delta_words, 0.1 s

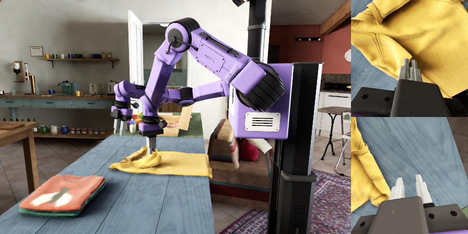R -273 286 1110, -14 99 0, -88 -12 47, 27. L -102 329 961, 0 100 0, 87 0 49, 4. Base. Camera 1197, 0 19 98, 100 0 0

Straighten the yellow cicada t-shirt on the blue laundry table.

R right 0 L left 14 up 14 near 10 ccw 6 open 1 B500500500
